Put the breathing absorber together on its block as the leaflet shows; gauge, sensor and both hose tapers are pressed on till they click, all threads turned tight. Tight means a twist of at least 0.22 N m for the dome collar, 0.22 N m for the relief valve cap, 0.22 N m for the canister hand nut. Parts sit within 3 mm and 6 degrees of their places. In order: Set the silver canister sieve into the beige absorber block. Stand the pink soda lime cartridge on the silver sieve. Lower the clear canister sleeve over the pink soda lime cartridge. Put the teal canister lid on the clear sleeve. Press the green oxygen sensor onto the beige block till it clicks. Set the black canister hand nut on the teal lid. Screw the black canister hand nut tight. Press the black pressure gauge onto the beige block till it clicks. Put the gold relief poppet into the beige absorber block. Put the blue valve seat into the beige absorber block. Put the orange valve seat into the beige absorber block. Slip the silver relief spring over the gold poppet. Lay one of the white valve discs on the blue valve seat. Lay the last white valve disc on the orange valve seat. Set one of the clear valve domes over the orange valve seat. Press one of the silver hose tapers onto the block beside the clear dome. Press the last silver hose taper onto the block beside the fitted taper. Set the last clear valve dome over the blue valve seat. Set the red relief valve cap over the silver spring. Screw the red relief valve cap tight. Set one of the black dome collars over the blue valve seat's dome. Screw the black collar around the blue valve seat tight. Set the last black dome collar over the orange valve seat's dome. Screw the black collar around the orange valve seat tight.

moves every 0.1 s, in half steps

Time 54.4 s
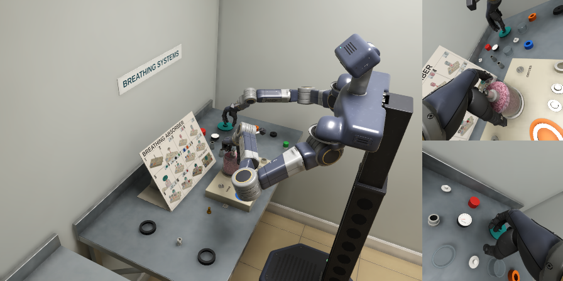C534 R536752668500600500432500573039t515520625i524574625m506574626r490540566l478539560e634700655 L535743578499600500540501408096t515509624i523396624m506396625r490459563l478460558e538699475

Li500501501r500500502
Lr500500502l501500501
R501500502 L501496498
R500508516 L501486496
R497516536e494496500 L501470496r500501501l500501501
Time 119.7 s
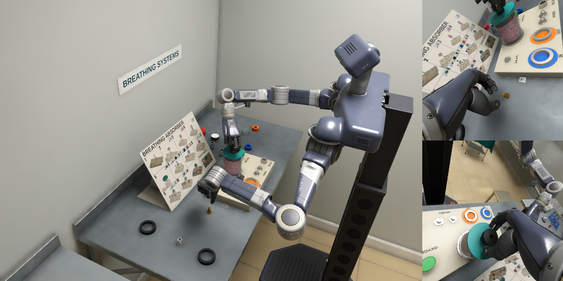C534 R534730577500600500535500406045t515517624i524577625m506577625r490540566l479539560e592688629 L509752513500600500523500403020t515470624i524436625m506436625r490460566l479461559e570703436

R503500503500450500500t500505500i500496500m500495500
Rt500499500i500496500m500495500
R504500501501516502500m500495500e507502514
R504500501502548501500i500496500m500500501
R503500503500576500500i500496500m500501500e549524564
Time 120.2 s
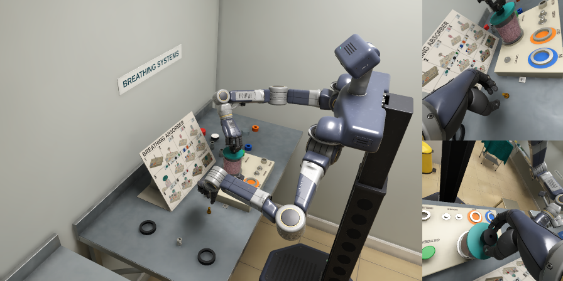C534 R535730577500600501540500408039t515517624i524572625m506571626r490540566l479539560e591687628 L509752513500600500523500403020t515470624i524436625m506436625r490460566l479461559e570703436

R503500503499592502500t500502500i500501501m500499500
R503500503499598502500t501509499i499498500m500495499r500500499l500500499
R502498501498602499500t501515497i499495498m500491497r500500497l500500497e564518558
R502498501498600499500t501517497i499492498m500490497l501500497
R504498499499594502500t501513498i499494499m500492498r500500497
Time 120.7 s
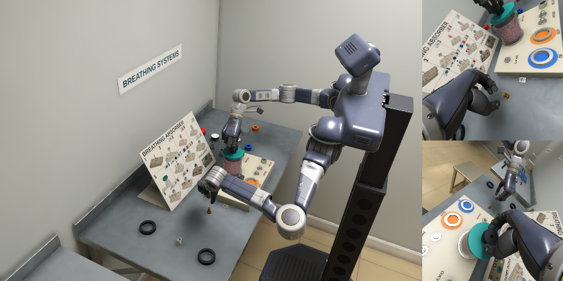C534 R534731577501600501453501412035t515520624i524571625m507570625r490540564l479539557e607693644 L509752513500600500523500403020t515470624i524436625m506436625r490460566l479461559e570703436

R504498499499592502500t501514497i499493499m499491497r500500497l501501497e528522513
R505498497498592499500t502515497m499490497e511560482
R502498499498596499500t503517496i499492498m499489496r500500497l500500498e494560467
R502498499500600500500r500500497l500500498
R504498499500602500500l500500498
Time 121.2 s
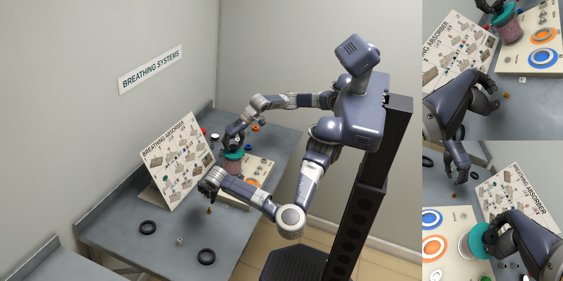C534 R534731578500600500402500480035t514521624i523570625m506570625r490540560l479539554e609702641 L509752513500600500523500403020t515470624i524436625m506436625r490460566l479461559e570703436

R504498499500602500500r500501497l500501498e443492450
R502498499501596498500t501509498i500496499m500494498r500500499e436482444
R502498499501584498500t500501500i500499500m500499500r500500501l500500501
R504498499502562499500t500499500i500501500m500501500
R504498499502532499500t501498500i500503500m500503500
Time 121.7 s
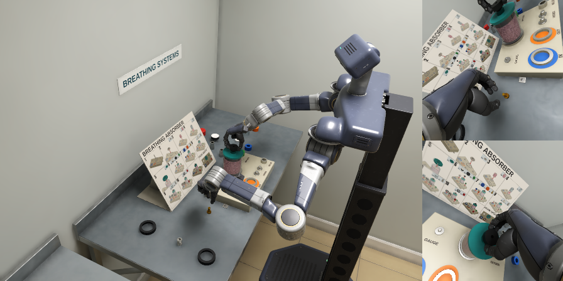C534 R534730577499600500417500556037t513519624i524571625m506572626r490540559l479540553e596701628 L509752513500600500523500403020t515470624i524436625m506436625r490460566l479461559e570703436

Rt501497500i500504500m500503500
Rt501496500i500505500m500506499r500500502l500500501
Rt501498500i500504500l500500502
R504500501m501503499
Rm501500500r500500502l500500502
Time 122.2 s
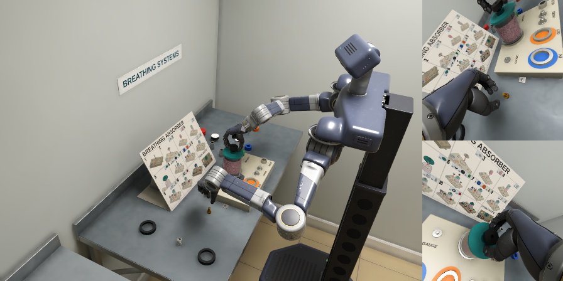C534 R534730577500600500420500559047t514516624i524577625m506578625r490540561l478540555e595701627 L509752513500600500523500403020t515470624i524436625m506436625r490460566l479461559e570703436

R504500501r500500502
Rr500500502l500500502
Rr500500502
R504500501r500500502l500500502
Rr500500502
R504500501500498500500r500501502l501499502
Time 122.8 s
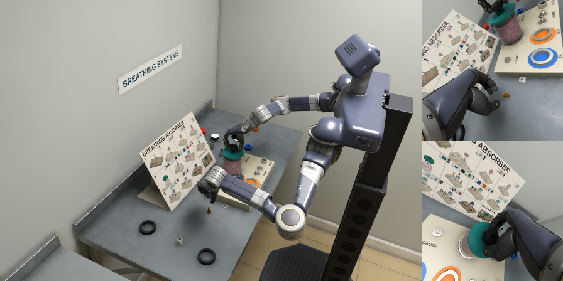C534 R535731577500600500420500559047t515516624i524577625m507578625r491540565l478540558e595701627 L509752513500600500523500403020t515470624i524436625m506436625r490460566l479461559e570703436

R504498501500474500500e514494524
R504498501498444499500
R503498503498420499500
R504500501499406502500e558500563
R504498501499402502500
